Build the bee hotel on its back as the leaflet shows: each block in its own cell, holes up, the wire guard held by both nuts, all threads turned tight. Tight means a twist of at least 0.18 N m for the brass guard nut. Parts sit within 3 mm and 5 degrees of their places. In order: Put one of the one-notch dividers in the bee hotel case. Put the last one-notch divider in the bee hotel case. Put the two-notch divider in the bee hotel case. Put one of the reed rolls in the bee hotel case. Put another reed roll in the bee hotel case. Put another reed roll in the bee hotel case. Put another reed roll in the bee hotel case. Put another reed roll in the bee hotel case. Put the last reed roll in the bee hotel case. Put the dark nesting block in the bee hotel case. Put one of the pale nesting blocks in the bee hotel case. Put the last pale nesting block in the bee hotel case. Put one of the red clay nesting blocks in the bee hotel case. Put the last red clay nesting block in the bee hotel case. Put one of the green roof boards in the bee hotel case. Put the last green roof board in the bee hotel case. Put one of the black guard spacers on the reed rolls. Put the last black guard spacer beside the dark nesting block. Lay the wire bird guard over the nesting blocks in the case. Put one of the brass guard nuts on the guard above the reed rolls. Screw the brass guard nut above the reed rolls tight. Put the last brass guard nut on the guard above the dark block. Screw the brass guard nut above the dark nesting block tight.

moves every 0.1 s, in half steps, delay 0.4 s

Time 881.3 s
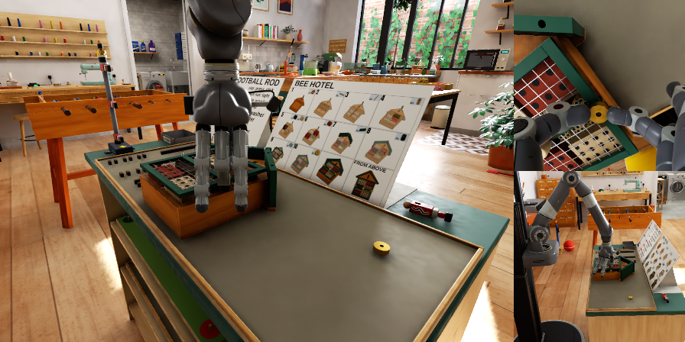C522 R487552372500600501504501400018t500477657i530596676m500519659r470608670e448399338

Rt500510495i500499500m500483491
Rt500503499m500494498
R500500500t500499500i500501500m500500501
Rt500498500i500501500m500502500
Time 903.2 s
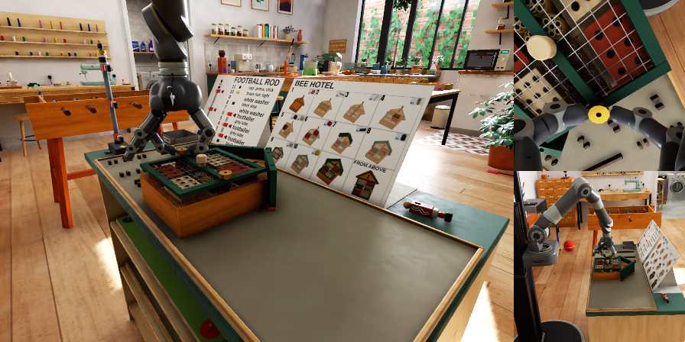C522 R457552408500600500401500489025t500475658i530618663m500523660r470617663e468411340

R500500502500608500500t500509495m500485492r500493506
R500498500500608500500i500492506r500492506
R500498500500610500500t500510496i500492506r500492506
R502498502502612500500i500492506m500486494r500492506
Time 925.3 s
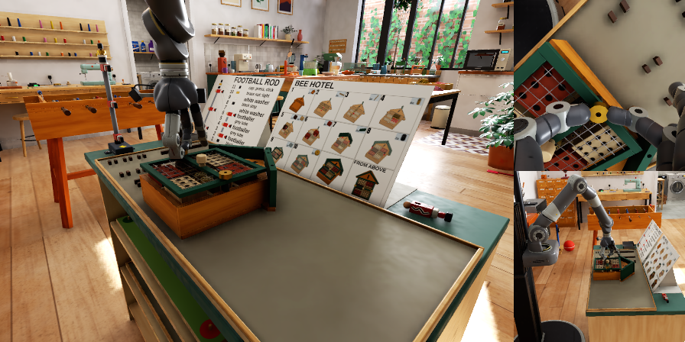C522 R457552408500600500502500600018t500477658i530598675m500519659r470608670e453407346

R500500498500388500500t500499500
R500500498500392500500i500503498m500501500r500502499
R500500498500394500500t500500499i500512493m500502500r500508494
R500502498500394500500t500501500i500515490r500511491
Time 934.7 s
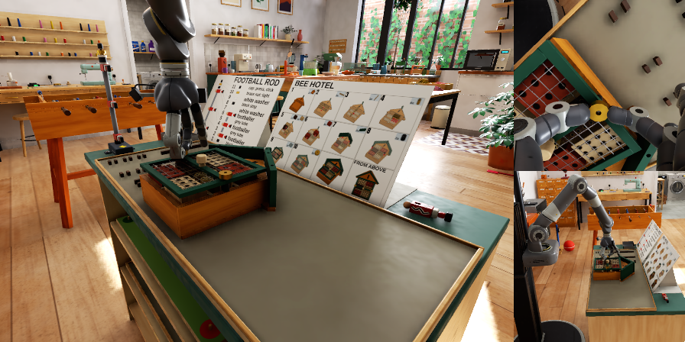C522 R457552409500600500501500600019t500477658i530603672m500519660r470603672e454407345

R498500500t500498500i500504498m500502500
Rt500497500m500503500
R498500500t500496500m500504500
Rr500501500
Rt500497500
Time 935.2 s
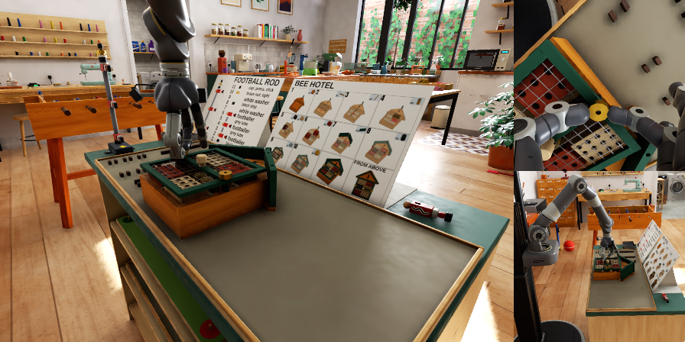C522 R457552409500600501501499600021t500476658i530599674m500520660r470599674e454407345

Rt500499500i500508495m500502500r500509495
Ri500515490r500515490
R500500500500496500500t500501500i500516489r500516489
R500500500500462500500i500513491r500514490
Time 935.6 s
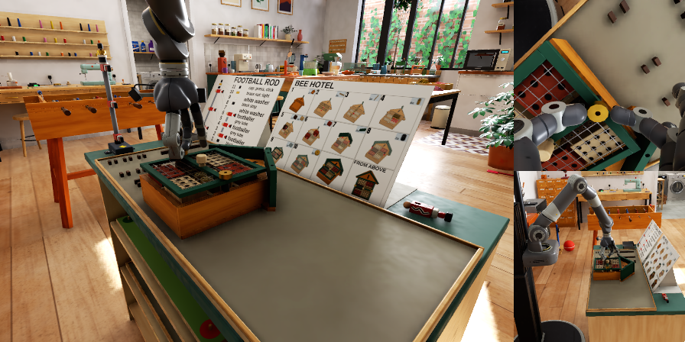C522 R457552409500600501501499600029t500472658i530602673m500524660r470601673e454407345

R500500500500422500500i500509493r500510493
R500500498500406500500i500506495
R500500498500404498500r500502498
R498500498500402498500i500502498r500502498
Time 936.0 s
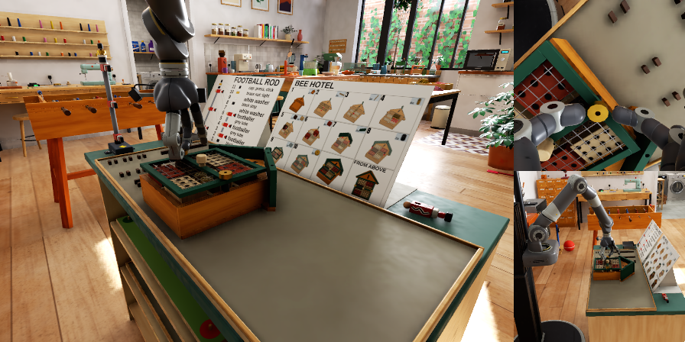C522 R457552409500600501500499600031t500471658i530614665m500526660r470614665e454407345

R498500500500402500500
R500500500500402500500
R502500498500408500500
R500500498500442500500e523512492
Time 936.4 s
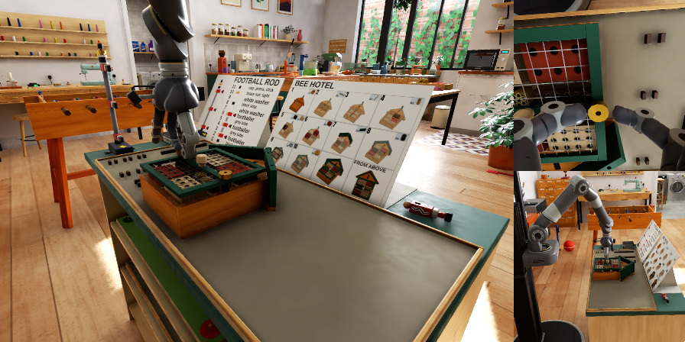C522 R457552409500600501437500578031t500472658i530623658m500526660r470622659e460408343

R500502500500480500500t500503500m500496500
Rt500505500m500495500
Rm500495500
Rt500504500m500495500
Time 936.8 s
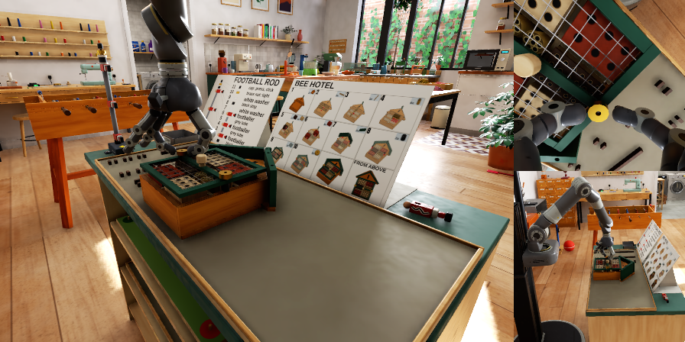C522 R456552408500600501401500514031t500472658i530624657m500526660r470622659e467411341

Rt500498500m500499500
Rt500503498i500497503m500492496r500501499
Rt500508495i500494505m500484491r500497502
Rt500513493i500493506m500478487r500494505
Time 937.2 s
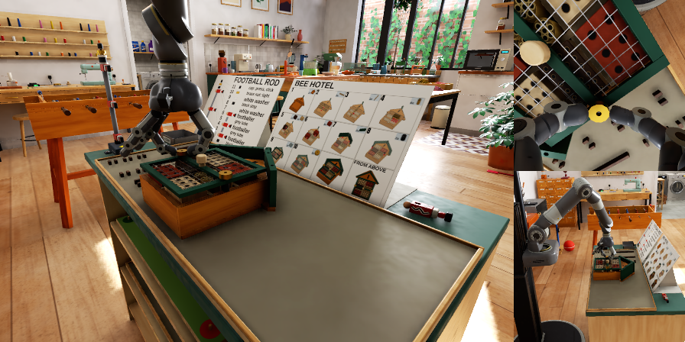C522 R457552408500600501400500505023t500475658i530624657m500522660r470622659e469412340

R500500500500502500500i500492506m500480489r500492506
R500498500500518500500t500514494i500492506m500479489r500494504
R500498498500538500500t500511496i500492506m500483492r500495503
R500498498500546500500i500492505r500499501
R500500498500546500500t500512494i500492505m500481490
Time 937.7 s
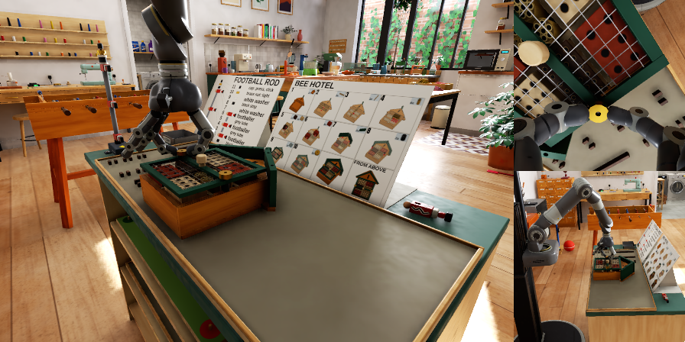C522 R456552408500600501400500505020t500476657i530619661m500519659r470616664e469412340

R500500498500548500500t500513493i500492505m500480489
R500500500500548500500i500492505
R500500502500546500500i500492504r500501499
R500500500500548500500
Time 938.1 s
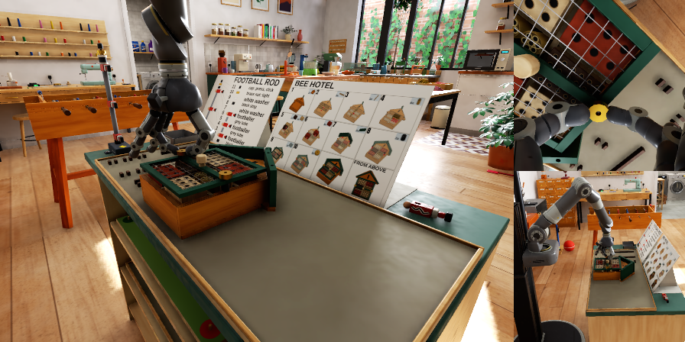C522 R456552409500600501404500528018t500477657i530610668m500518659r470604673e467411341

R500500500500548500500i500496502
R500500500500546502500i500496501
R500500500500530502500
hold
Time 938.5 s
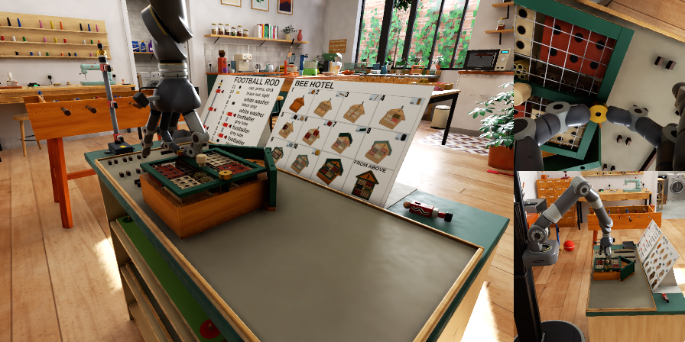C522 R456552409500600501420500560018t500477657i530600674m500518659r470607671e463410342

hold
R500500502500514500500
R500500502500526500500
R500500500500528500500
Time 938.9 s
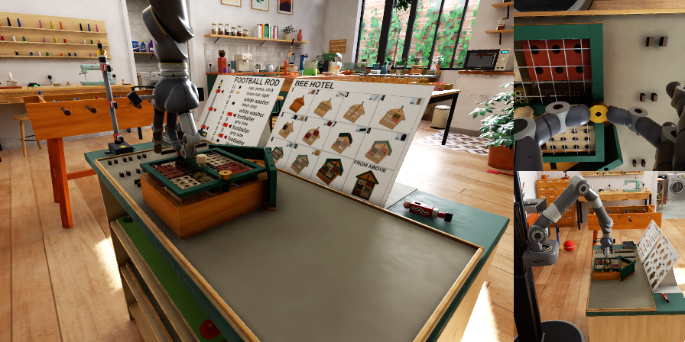C522 R456552408500600501442499582018t500477657i530594676m500518659r470603673e460409343

R500500500500526500500
R500500500500518500500
hold
hold
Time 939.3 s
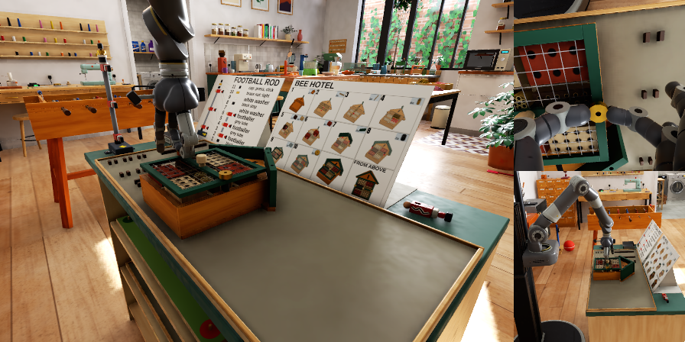C522 R457552409500600500450500587018t500477657i530594676m500518659r470603673e460408343

Rt500509496m500484492r500504498
Rt500503499m500494498r500501499
Rt500499500m500501500r500499500
Rt500498500m500502500r500499501
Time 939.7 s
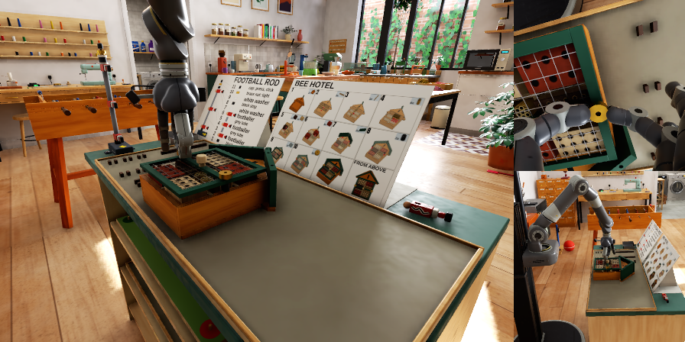C522 R457552409500600500460500592018t500477657i530594676m500519659r470603673e458408344

Rt500497500m500503500r500496502
Rt500496500m500503499
Rt500491501i500513493m500509499r500511493
Ri500522488m500508500r500516489
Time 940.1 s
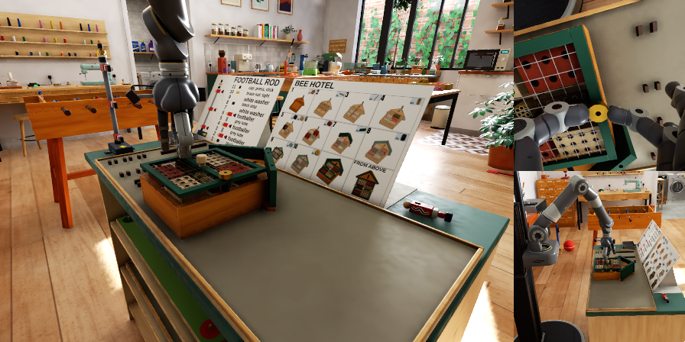C522 R457552409500600500461500592020t500476657i530594676m500520660r470603673e458408344

Rt500497501m500505501r500518487
Ri500513492r500513490
Rt500501500i500510492r500509492
Ri500509493r500505496
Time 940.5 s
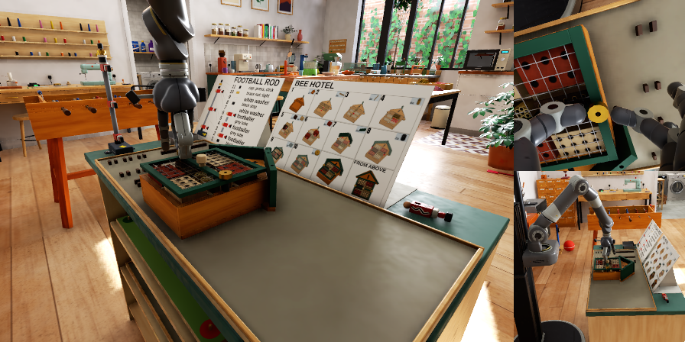C522 R457552409500600500461500592033t500470657i530600673m500526659r470607671e458408344

hold
Rr500502499
Ri500501499
hold
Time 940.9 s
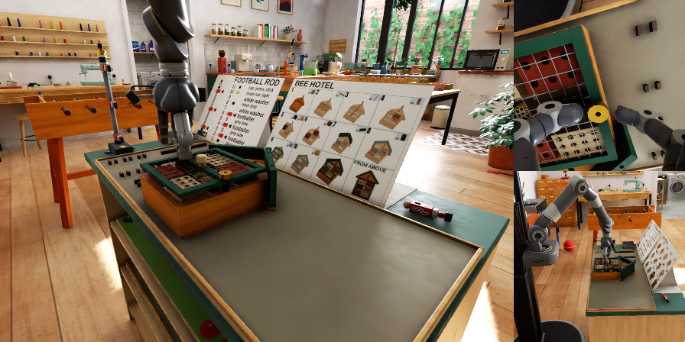C522 R457552409500600500461500592038t500468658i530619661m500529660r470622659e458408344

R500498500r500501499
R500496500
R500494500
Rr500502498
hold
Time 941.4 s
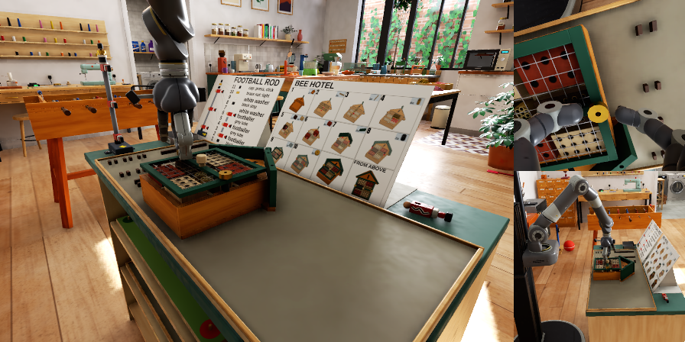C522 R457552409500600500461500592038t500468658i530624657m500529660r470623658e458408344

hold
R500484500
R500466500
R500444498
R499426494t500496500m500504500
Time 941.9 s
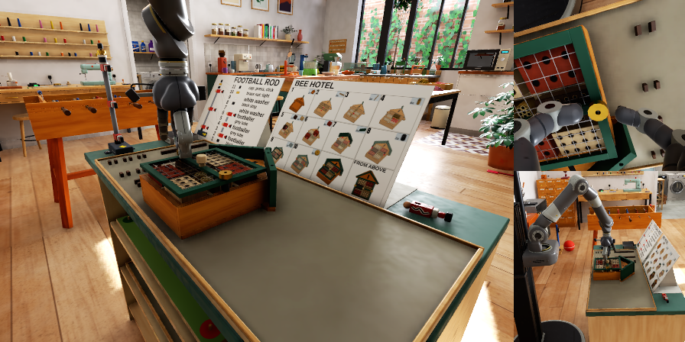C522 R457551409500600500462500592038t500468658i530625657m500529660r470623659e458408343

R496414486t500492506m500512511
R494412477t500487515m500515516
R491412467t500488515m500511513
R489416459m500505506
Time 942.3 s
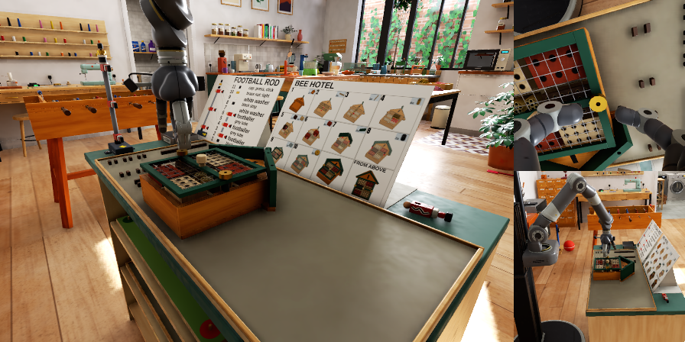C522 R457544408500600501462499592038t500468658i530625657m500529660r470623659e457404339

R487422457
R488430461
R491448471
R493466481t500501499
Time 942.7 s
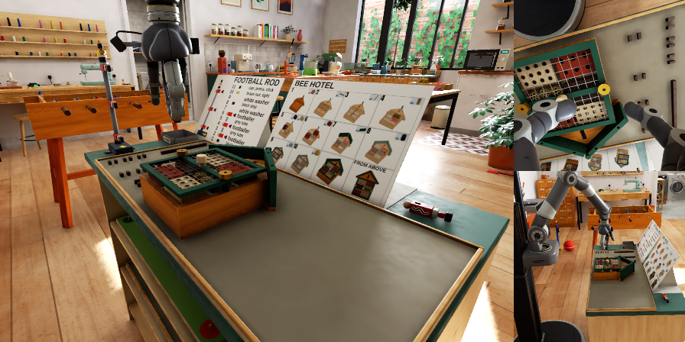C522 R455525404500600501461499592065t500456670i530625657m500544675r470623659e451393326

R497484492
R500496498
hold
hold
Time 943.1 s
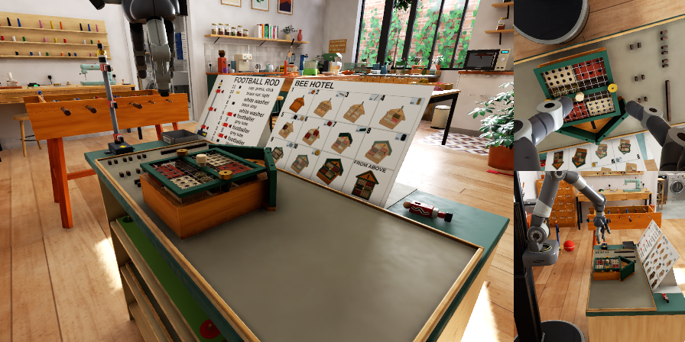C522 R453510396500600501461499592070t500452675i530625657m500546676r470623659e442385313

hold
hold
hold
hold
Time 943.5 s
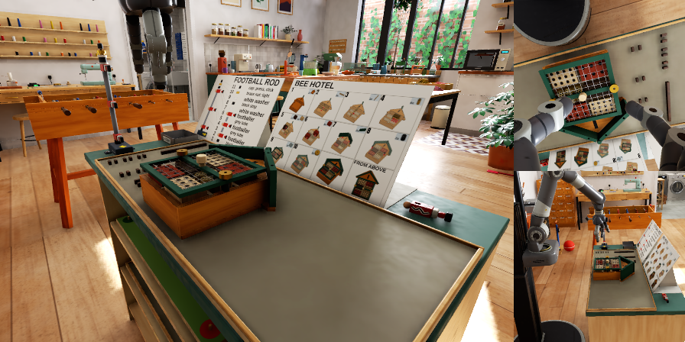C522 R452507394500600501461499592070t500452674i530625657m500546676r470623659e441384312

hold
hold
hold
hold
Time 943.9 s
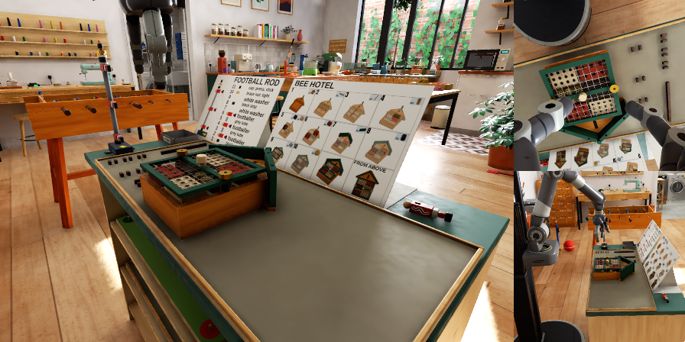C522 R452507394500600500461500592070t500452674i530625657m500546676r470623659e441384312

hold
hold
hold
hold
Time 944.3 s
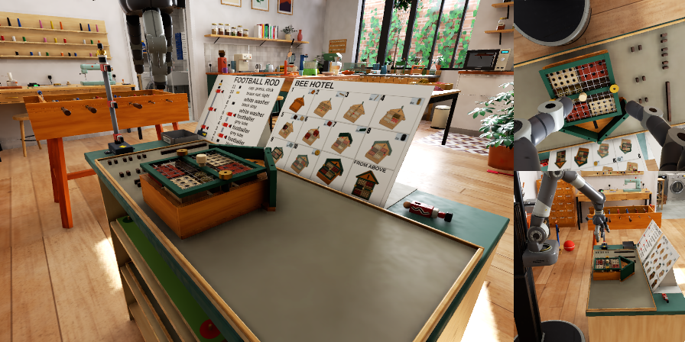C522 R452507394500600500461500592070t500452674i530625657m500546676r470623659e441384312

done
